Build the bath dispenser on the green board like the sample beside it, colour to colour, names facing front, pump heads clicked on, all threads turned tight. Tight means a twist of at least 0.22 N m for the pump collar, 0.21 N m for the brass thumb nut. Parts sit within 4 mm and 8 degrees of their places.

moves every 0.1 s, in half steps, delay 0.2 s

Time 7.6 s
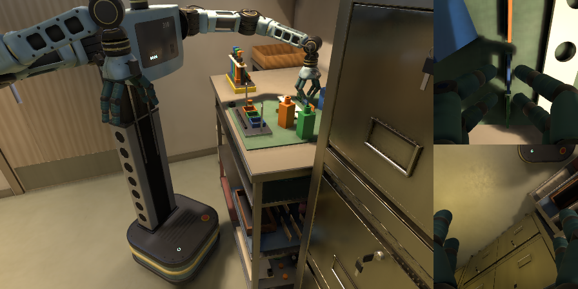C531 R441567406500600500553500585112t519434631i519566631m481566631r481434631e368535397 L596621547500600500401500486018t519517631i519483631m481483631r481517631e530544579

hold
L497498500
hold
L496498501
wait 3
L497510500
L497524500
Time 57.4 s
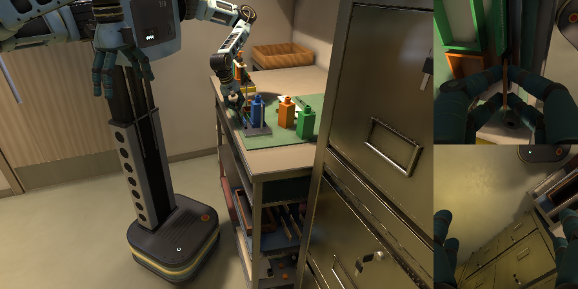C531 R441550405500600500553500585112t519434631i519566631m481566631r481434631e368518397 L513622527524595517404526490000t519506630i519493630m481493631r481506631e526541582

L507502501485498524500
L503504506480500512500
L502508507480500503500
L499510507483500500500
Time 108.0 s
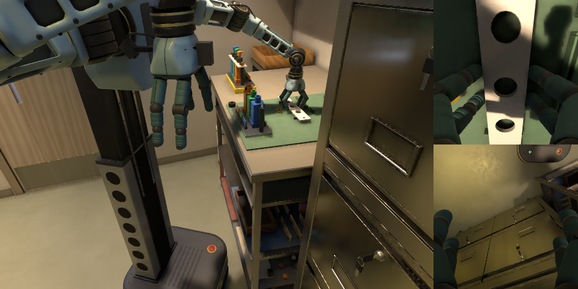C531 R482550351500600500529500596112t519434631i519566631m481566631r481434631e415518323 L578630537501600500599499515045t518530631i519469632m481469631r481531631e514534550

Lt500490497i500516496m500516496r500485496
Lt500483495i500524492m500525492r500476492
L497496500t500483496i500526492m500526492r500475492
L497490500t500484496
L490474496
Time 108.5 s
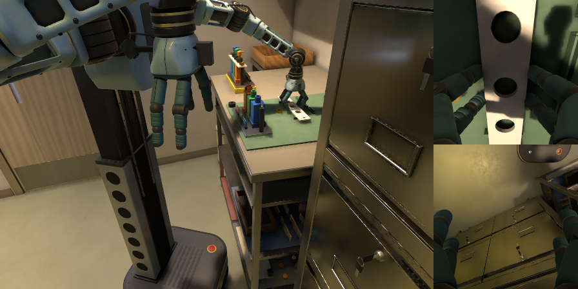C531 R482550351500600500529500596112t519434631i519566631m481566631r481434631e415518323 L578630537501600500599499515042t518529630i519470631m481470631r481529631e514534550

L476452491
L453426480
L427404469
L405390458
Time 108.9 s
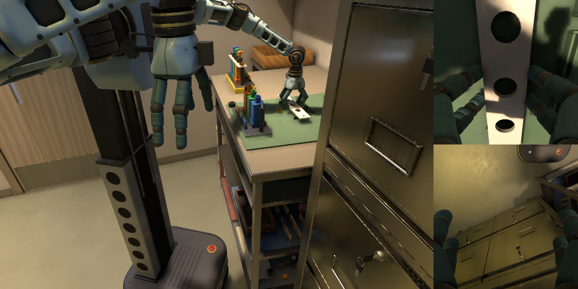C531 R482550351500600500529500596112t519434631i519566631m481566631r481434631e415518323 L577627536501600500599499515042t519529630i519470631m481470631r481529631e513532552

L392382451
L386382448
L383384448
L380400445
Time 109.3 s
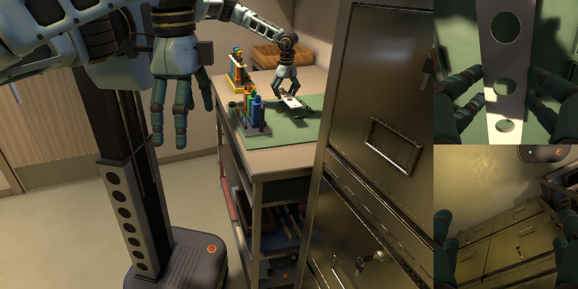C531 R482550351500600500529500596112t519434631i519566631m481566631r481434631e415518323 L562608529502600500599498515042t519529630i519470631m481470631r481529631e497524564

L377426445
L383464448
L396502455
L420526465
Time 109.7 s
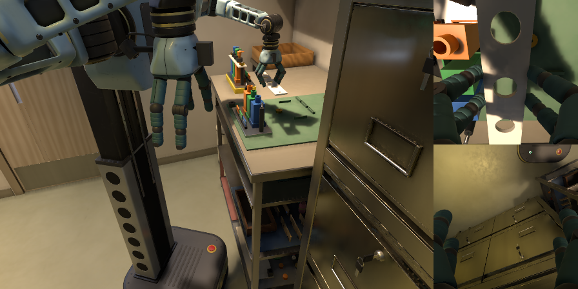C531 R482550351500600500529500596112t519434631i519566631m481566631r481434631e415518323 L545593521502600500599498515042t519529630i519470631m481470631r481529631e487521569

L450532477
L474526489
hold
L494506500
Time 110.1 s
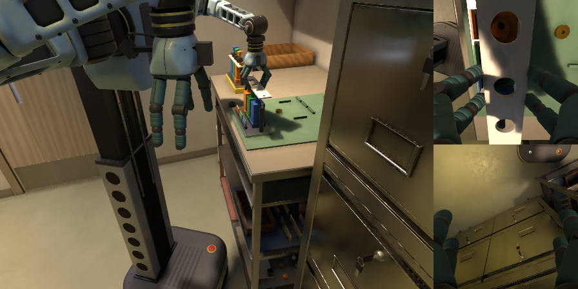C531 R482550351500600500529500596112t519434631i519566631m481566631r481434631e415518323 L531595515501600501599499515042t519529630i519470631m481470631r481529631e482520570

Le499506501
hold
hold
hold
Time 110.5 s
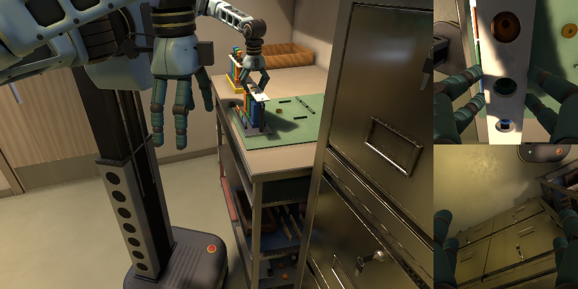C531 R482550351500600500529500596112t519434631i519566631m481566631r481434631e415518323 L530597514501600500599499515042t519529630i519470631m481470631r481529631e482521570

hold
L500502500
L500504500499500501500
L500506500
L499506501
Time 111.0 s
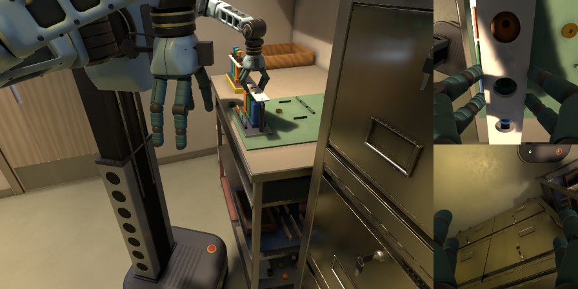C531 R482550351500600500529500596112t519434631i519566631m481566631r481434631e415519323 L530597514500600500599499515042t519529630i519470631m481470631r481529631e482521570

L499506501
L497506500
L497506500
L497506500
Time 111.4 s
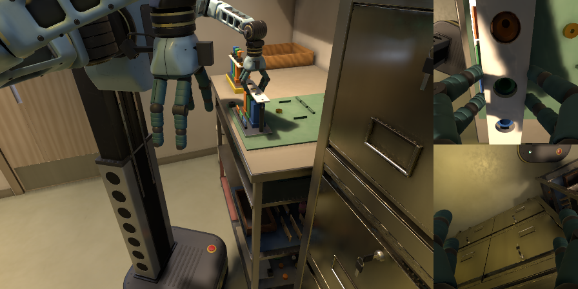C531 R482550351500600500529500596112t519434631i519566631m481566631r481434631e415519323 L530598514500600500599500515042t519529630i519470631m481470631r481529631e482521570

hold
L500504500
L499506501
L497510500
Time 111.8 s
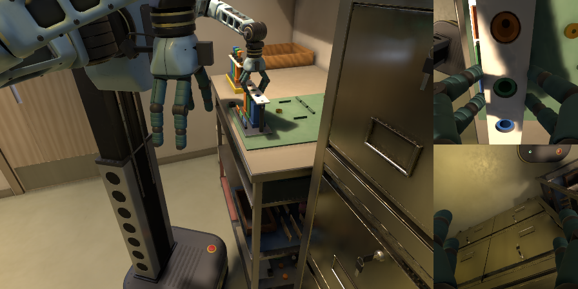C531 R482550351500600500529500596112t519434631i519566631m481566631r481434631e415519323 L530600514500600500599500515042t519529630i519470631m481470631r481529631e483521570

L496510501
L497510500
L499510501
L499512501
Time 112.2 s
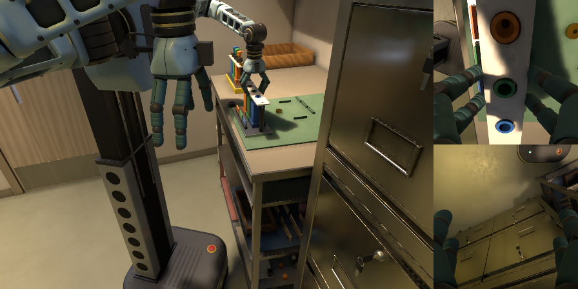C531 R482550351500600500529500596112t519434631i519566631m481566631r481434631e415519323 L530601514500600500599500515042t519529630i519470631m481470631r481529631e483522570

L499512501
L497510500
L497510500
L497510500
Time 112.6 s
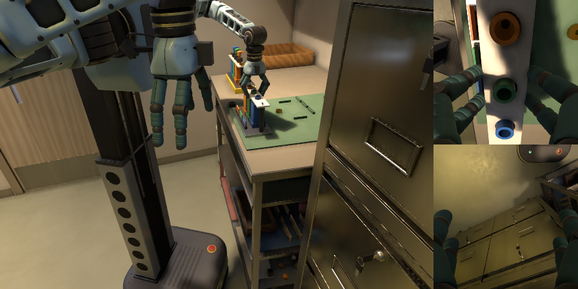C531 R482550351500600500529500596112t519434631i519566631m481566631r481434631e415519323 L531603514500600500599500515042t519529630i519470631m481470631r481529631e484522569

hold
hold
hold
hold
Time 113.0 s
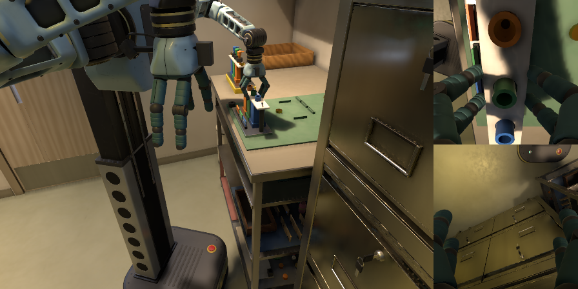C531 R482550351500600500529500596112t519434631i519566631m481566631r481434631e415519323 L531605514500600499599500515042t518529630i519470631m481470631r481529631e485522569

Lt500492499i500513497m500513497r500488497
Lt500501500i500500499m500499500r500499500
Lt500502500i500498500m500498500r500502500
Lt500504500i500496500m500496500r500504500
L497488500t500507500i500494500m500494500r500507500
L500474503500498500500i500494500m500494500r500507500
L511446508500488500500i500496500m500496500r500505500
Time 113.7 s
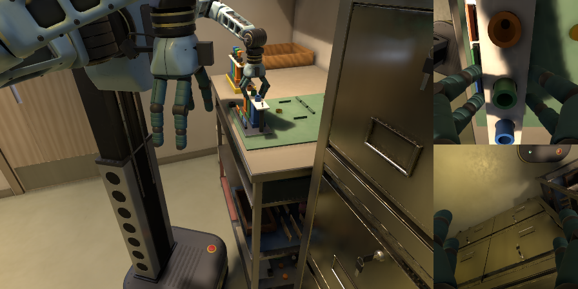C531 R482550351500600500529500596112t519434631i519566631m481566631r481434631e415519323 L531605514500600500599500515048t519532631i519467631m481467631r481532631e485522569

L527428515500474500500r500502500
L550432529503454500500
L569458538501438501500
L586508547500424500500
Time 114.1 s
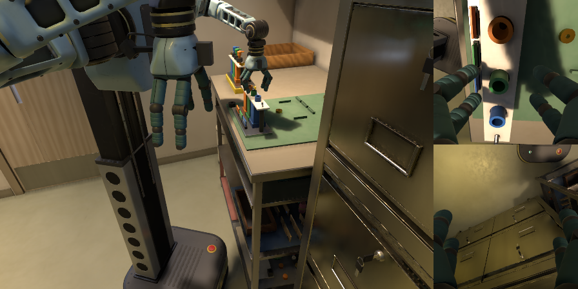C531 R482550351500600500529500596112t519434631i519566631m481566631r481434631e415519323 L533596516500600500597500523058t519537631i519463631m481463631r481537631e483521570

L594558552500418500500
L594600552501414499500
L587624551501416499500e577522469
L573628543503422497500e574522466
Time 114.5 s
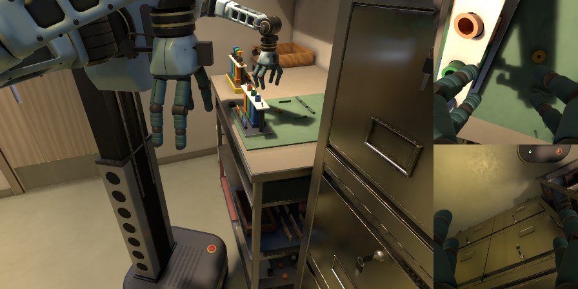C531 R482550351500600500529500596112t519434631i519566631m481566631r481434631e415519323 L547598523499600500580501561058t518537631i519463631m481463631r481537631e487522568

L559620534503432497500
L539594523501450496500
L523566517501468496500
L509536508
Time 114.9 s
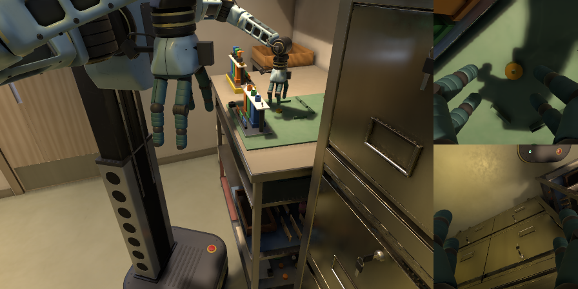C531 R482550351500600500529500596112t519434631i519566631m481566631r481434631e415518323 L560619530498600500546501589058t519537631i519463631m481463631r481537631e500526563

L501516504501494499500
hold
hold
hold
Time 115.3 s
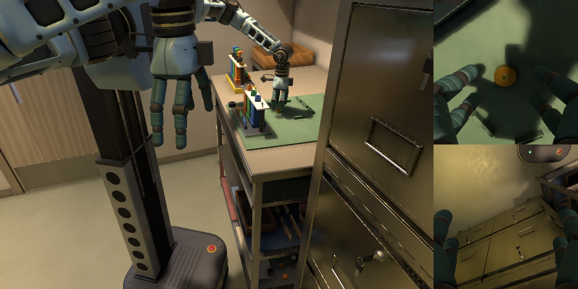C531 R482550351500600500529500596112t519434631i519566631m481566631r481434631e415518323 L562625532500600500537500593058t519537631i519463631m481463631r481537631e504528560

L499500499t500488500i500512500m500512500r500488500
hold
Lt500488500i500512500m500512500r500488500
Lt500496500i500505500m500505500r500496500
Lt500495499i500508498m500507498r500492498
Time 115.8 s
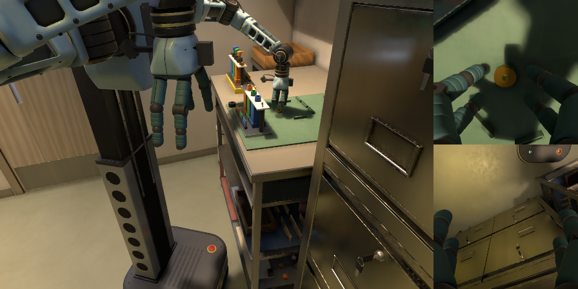C531 R482550351500600500529500596112t519434631i519566631m481566631r481434631e415518323 L562625532500600501537500593040t519527631i519471631m481471631r481528631e504528560

Lt500496500i500505500m500504500r500496500
Li500505500m500504500r500496500
L497500500t500499500i500502500m500502500r500498500
L497508500t500493498i500512496m500512497r500488497
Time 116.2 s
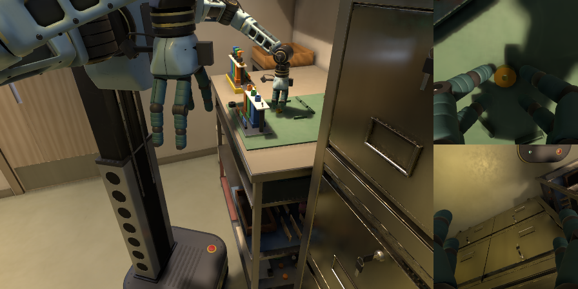C531 R482550351500600500529500596112t519434631i519566631m481566631r481434631e415518323 L562625532500600501537500593027t519522630i519478631m481478630r481522630e504528560

L497518500499500499500t500498500i500504499m500504499r500496499
L499530501t500493498i500512496m500511496r500489496
L499534501t500503502i500495502m500496502r500505502
L499528501m500495502
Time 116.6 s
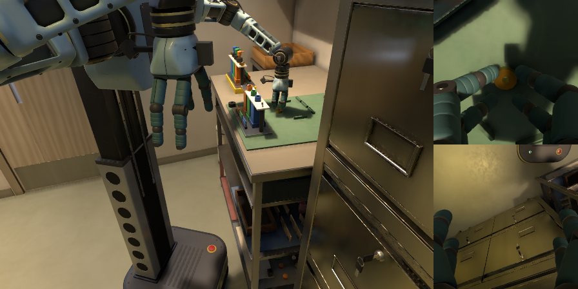C531 R482550351500600500529500596112t519434631i519566631m481566631r481434631e415518323 L562627532500600500537500593016t519518630i519485629m481484629r481515629e505529560

L499518501
hold
hold
Lt500501500
